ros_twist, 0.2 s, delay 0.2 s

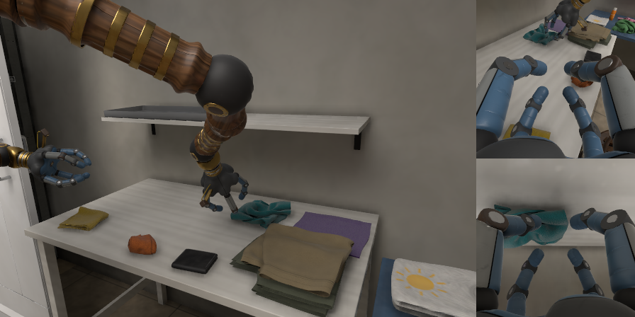R 791 -287 99, 56 1 -83, 57 72 40, 66, tips 0 -43 179, 43 0 179, 0 43 179, -43 0 179. L 544 170 237, 45 -86 -23, -49 -45 75, 43, tips 0 31 179, 31 0 179, 0 -31 179, -31 0 179. Base. Camera -153 -836 545, 85 46 -25, 47 -88 -3

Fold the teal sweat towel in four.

right_twist: {linear: {x: 0.018, y: -0.007, z: -0.008}, angular: {x: 0.01, y: 0.04, z: -0.03}}
right_gripper: {position: 0.066}
right_thumb: {thumb_x: 0.000, thumb_y: 0.000, thumb_z: 0.000}
right_index: {index_x: 0.000, index_y: 0.000, index_z: 0.000}
right_middle: {middle_x: 0.000, middle_y: 0.000, middle_z: 0.000}
right_ring: {ring_x: 0.000, ring_y: 0.000, ring_z: 0.000}
left_twist: {linear: {x: -0.002, y: -0.025, z: 0.004}, angular: {x: -0.10, y: -0.22, z: 0.00}}
left_gripper: {position: 0.044}
left_thumb: {thumb_x: 0.000, thumb_y: 0.000, thumb_z: 0.000}
left_index: {index_x: 0.000, index_y: 0.000, index_z: 0.000}
left_middle: {middle_x: 0.000, middle_y: 0.000, middle_z: 0.000}
left_ring: {ring_x: 0.000, ring_y: 0.000, ring_z: 0.000}
cmd_vel: {linear: {x: 0.000, y: 0.000}, angular: {z: 0.00}}
